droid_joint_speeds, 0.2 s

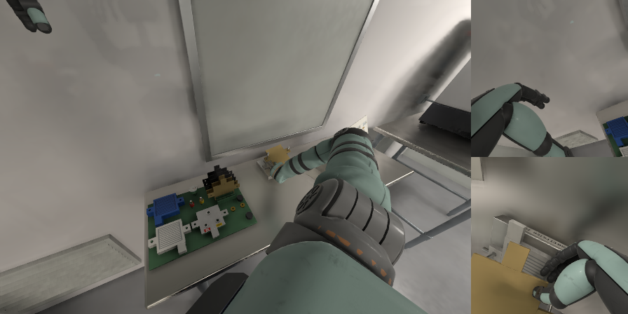R joints 17 85 -71 91 17 -48 -43, 328 -659 79, 66 -74 -12, -11 6 -99, 16, tips 13 24 104, 18 53 105, 3 53 105. L joints 140 24 -79 53 142 -119 100, 421 -76 689, 0 0 -100, -100 0 0, 81, tips 13 10 103, 18 -89 104, 3 -90 105. Torso joints 441. Base. Head -46 41. Camera 49 -62 692, 52 -54 -66, -72 -70 0

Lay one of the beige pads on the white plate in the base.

[-0.16, 0.02, 0.13, 0.10, -0.36, -0.20, 0.38, 1.00, 0.000, 0.000, 0.000, 0.000, 0.006, 0.000, 0.000, 0.000, 0.000, 0.00, 0.03, 0.00, 0.04, 0.00, 0.00, 0.01, 0.00, 0.000, 0.000, 0.000, 0.000, 0.000, 0.000, 0.000, 0.000, 0.000, 0.000, 0.000, 0.000, 0.00, 0.00, 0.00]
